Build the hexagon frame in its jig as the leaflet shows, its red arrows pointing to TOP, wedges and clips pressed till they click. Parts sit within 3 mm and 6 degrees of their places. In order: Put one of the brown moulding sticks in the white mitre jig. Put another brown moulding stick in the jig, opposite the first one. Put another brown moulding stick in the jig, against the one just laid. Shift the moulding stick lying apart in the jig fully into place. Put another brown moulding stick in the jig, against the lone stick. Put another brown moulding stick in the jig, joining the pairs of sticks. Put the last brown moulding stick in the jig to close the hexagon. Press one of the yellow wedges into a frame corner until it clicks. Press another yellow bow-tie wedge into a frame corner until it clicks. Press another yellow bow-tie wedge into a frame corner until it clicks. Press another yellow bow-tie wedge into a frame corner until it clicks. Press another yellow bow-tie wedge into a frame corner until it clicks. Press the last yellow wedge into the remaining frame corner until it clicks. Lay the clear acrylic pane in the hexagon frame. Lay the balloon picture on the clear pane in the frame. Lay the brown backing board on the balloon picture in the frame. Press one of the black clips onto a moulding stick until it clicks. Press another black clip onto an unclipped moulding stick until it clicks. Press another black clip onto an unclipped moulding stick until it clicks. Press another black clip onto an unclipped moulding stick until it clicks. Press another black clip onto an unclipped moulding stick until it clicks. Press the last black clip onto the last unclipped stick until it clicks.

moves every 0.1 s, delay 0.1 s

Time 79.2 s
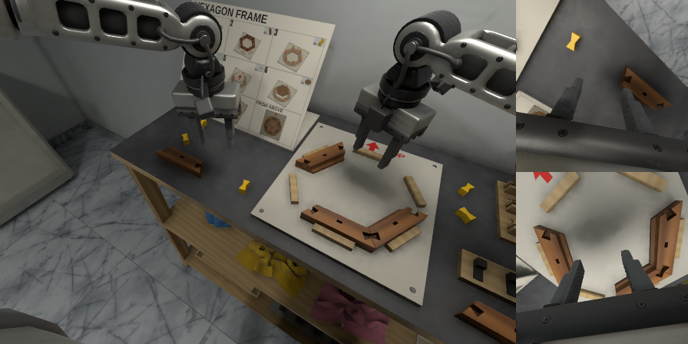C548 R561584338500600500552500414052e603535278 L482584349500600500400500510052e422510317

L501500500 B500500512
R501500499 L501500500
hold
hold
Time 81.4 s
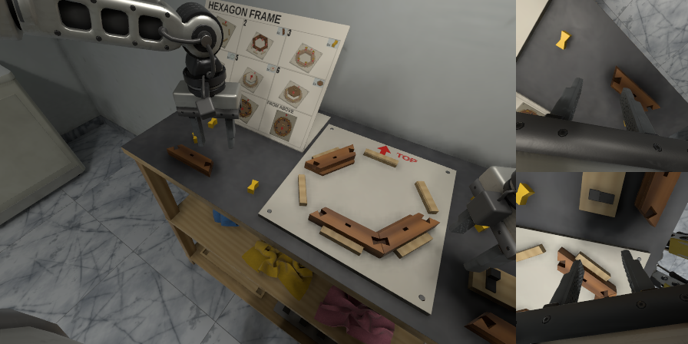C548 R586590290500600501479501402052e630536235 L482585349500600500400500510052e421510316

R522506458500518500500
R522506459500518500500
R521506461499517500500
R519505465499516500500
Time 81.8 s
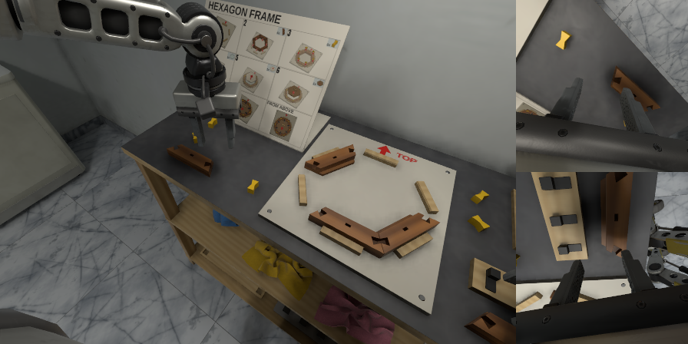C548 R595593271500600501454501411052e631531211 L482584349500600500400500510052e421510316

R514504474500513500500
R509503484500509500500
R504501493500505500500
R501500498
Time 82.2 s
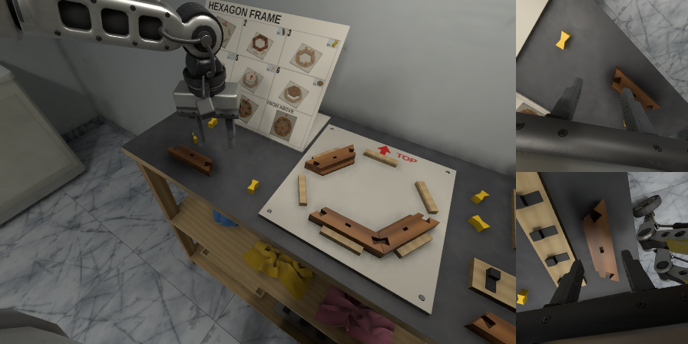C548 R601595261500600500439500421052e627525196 L482584349500600500400500510052e421510316

hold
hold
R500514500
R499526500
R499524500
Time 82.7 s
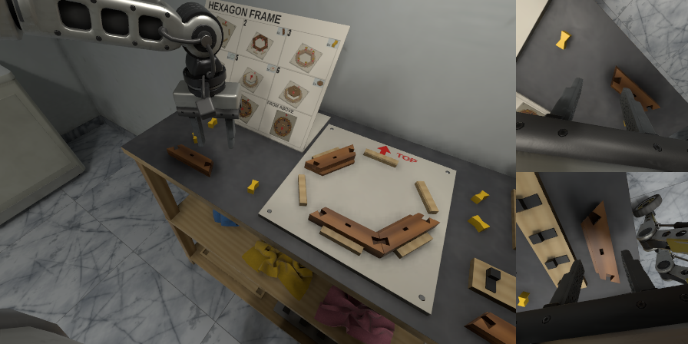C548 R601597261500600500438501421052e627525196 L482584349500600500400500510052e421510316

R500516500
R500510500
R500506500
R500503500
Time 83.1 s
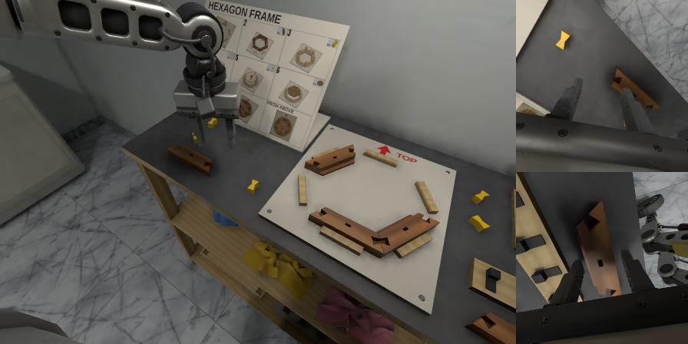C548 R600605261500600500438500421052e628526199 L482584349500600500400500510052e421510316

hold
hold
R500500500499500500460
R500500500499500500460
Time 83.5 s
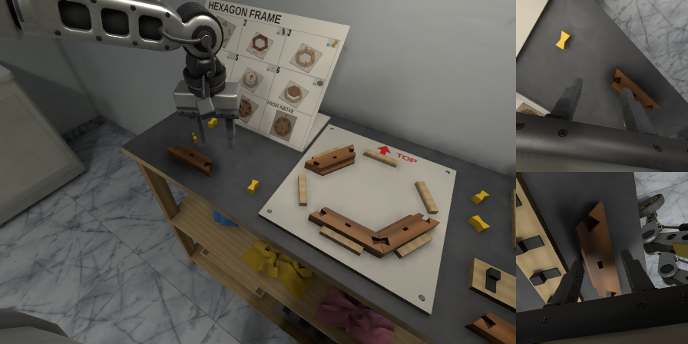C548 R600606261500600500438500421052e628526199 L482584349500600500400500510052e421510316

R500500500500500500460
hold
R500499500
R500495500 L498500501500497500500
R500489500 L496500502500492500500
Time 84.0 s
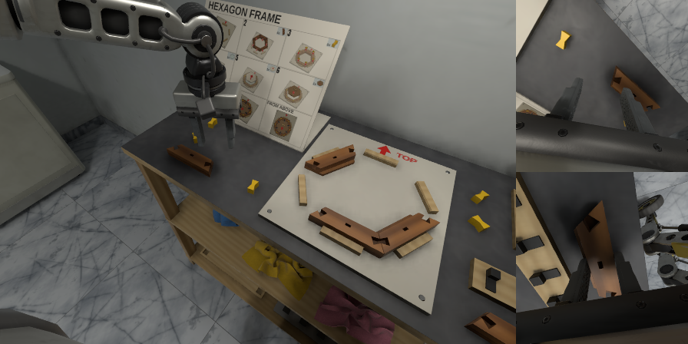C548 R600606261500600500438500421033e628526199 L482584349500600500400500510052e421510316

R499480502500502500500 L493501504500487500500
R499473504500505500500 L490502506500484500500
R498475509500511500500 L489504507500483500500
R496482514500517501500 L488506506500483500500
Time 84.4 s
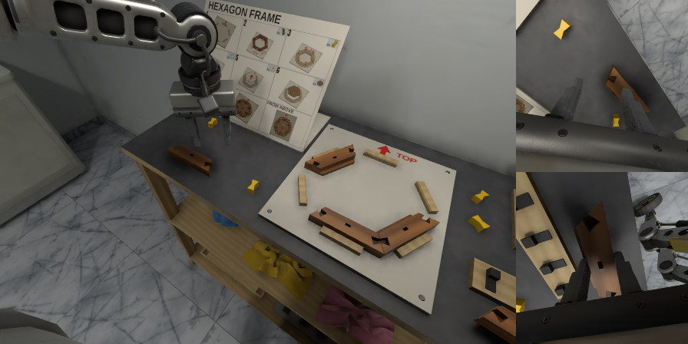C548 R600598262500600500436500424033e628525198 L479585351500600500400500492052e420510315

R495491518500519501500 L488507507500482500500
R495497520500519500500 L488507508500482500500
R495499521500519499500 L488507507500483500500
R495500521500519500500 L487507507500483500500
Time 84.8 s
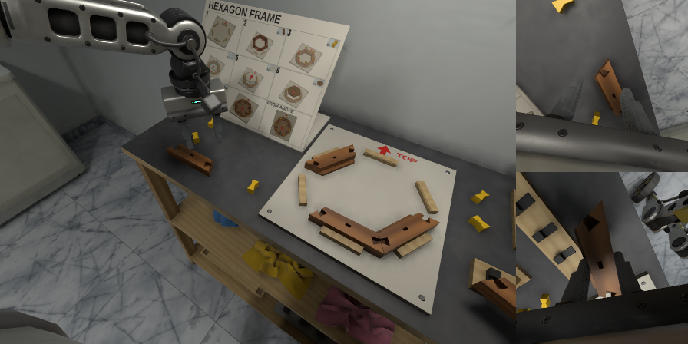C548 R598593269499600500417499444033e630528205 L474588354500600500406500466052e417512314

R495500521501519500500 L487507507500482500500
R494500521501519500500 L488507507500482500500
R494500520500519500500e501505524 L488507507500483500500
R495500520500519500500e500503523 L488508507500483500500
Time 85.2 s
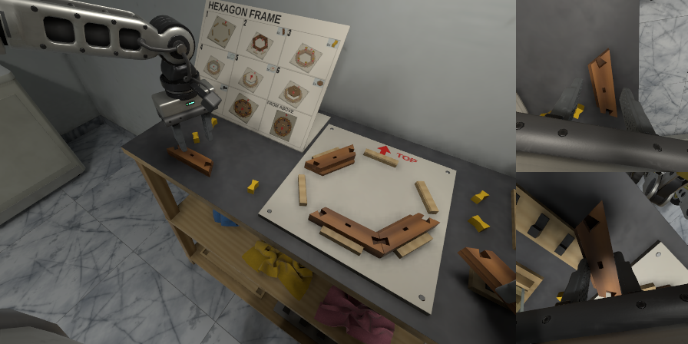C548 R596593278500600500405500470033e631533215 L469591357500600500419500442052e415513314

R495499521500519500500 L488507506500483500500
R494500521500519500500 L489505506500483500500
R494500521501519500500 L493504504500486500500
R495500520501520500500 L496503503500491500500
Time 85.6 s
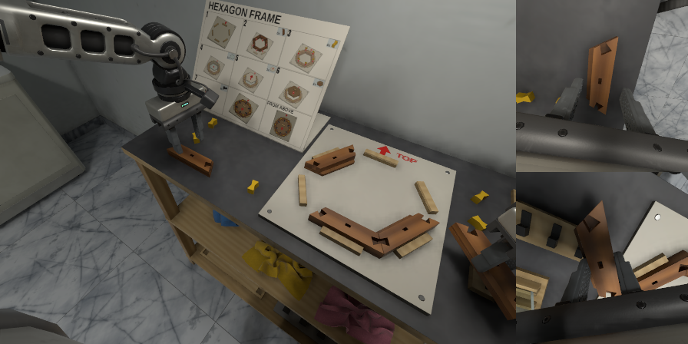C548 R594593288500600500400500499033e631535226 L463594360500600500437500422052e414515313

R495499520500520500500 L498501501501496500500
R495499521500519500500 L499500500
R495500521500519500500 L500500500500500500500e503496501
R495500521500519500500 Le503496501
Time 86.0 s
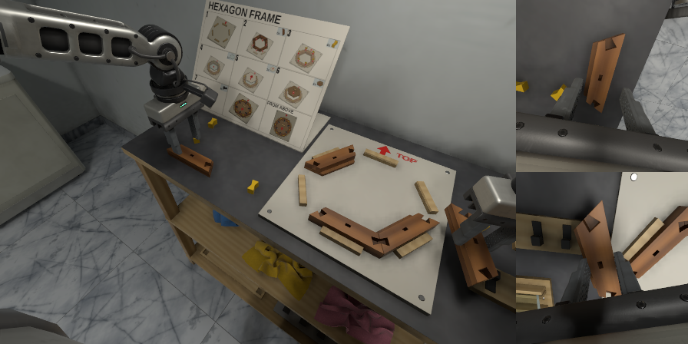C548 R592593297500600500404500529033e629537235 L462595361500600500444501417052e413515313

R494500521500519500500
R494500520501519500500
R495500520501519499500
R495500521500519500500
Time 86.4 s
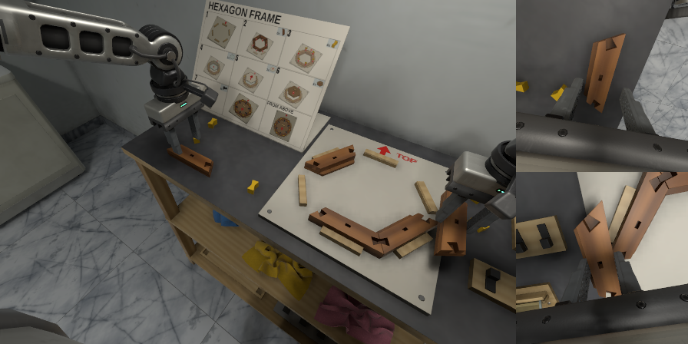C548 R589593305499600500415499553033e627540244 L462595361500600500444500417052e414514313

R494500521500519500500
R494499520500519500500
R495499520500519500500e491500518
R495500521500519500500e491497518
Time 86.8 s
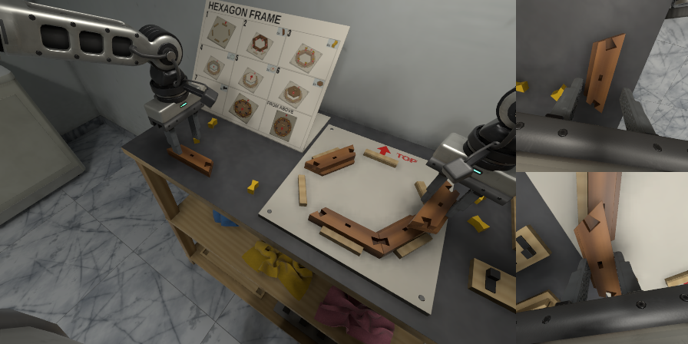C548 R587593315500600500437500578033e623541252 L462595361500600500444500417052e414514313

R494500521501519500500e489500519
R494499521501519500500
R495500520500519500500
R495500520500519500500
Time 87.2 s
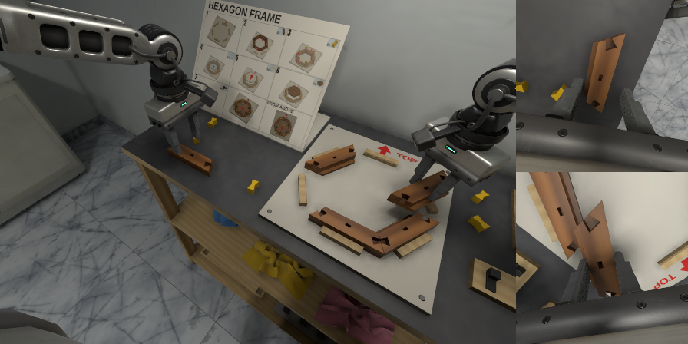C548 R585593324500600500463500593033e619541260 L462594361500600500444500417052e414514313

R495500520500519500500
R495500521500519500500
R494500521501519500500
R494499521501519500500
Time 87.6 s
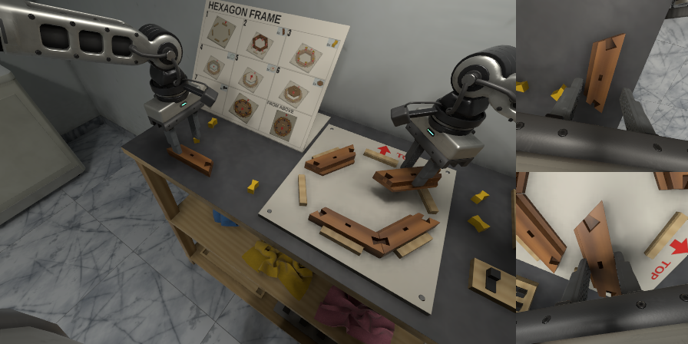C548 R583593334500600500491500600033e613541268 L462595361500600500444500417052e414514313

R495499520500519500500
R495500520500519499500
R495500521500519499500
R494500521501519500500
